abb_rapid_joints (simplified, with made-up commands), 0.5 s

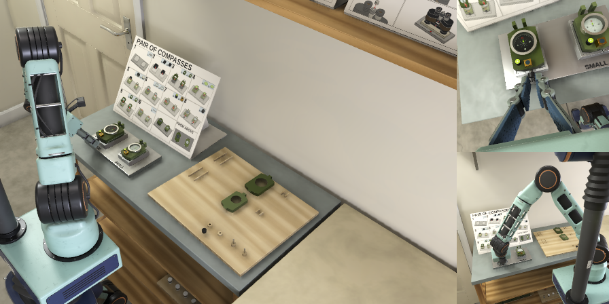R joints -58 31 13 118 -67 39 123, 322 403 50, 52 2 -85, 5 -100 1, 13. Torso joints 352. Base. Camera -272 -859 1147, 53 54 -65, 72 -69 2
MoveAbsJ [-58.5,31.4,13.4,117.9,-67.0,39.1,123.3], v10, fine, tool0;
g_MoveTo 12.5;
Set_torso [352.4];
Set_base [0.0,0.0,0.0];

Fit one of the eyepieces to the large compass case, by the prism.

MoveAbsJ [-58.3,31.8,12.7,117.5,-67.8,38.9,123.9], v20, fine, tool0;
g_MoveTo 6.4;
Set_base [0.1,-0.1,0.0];
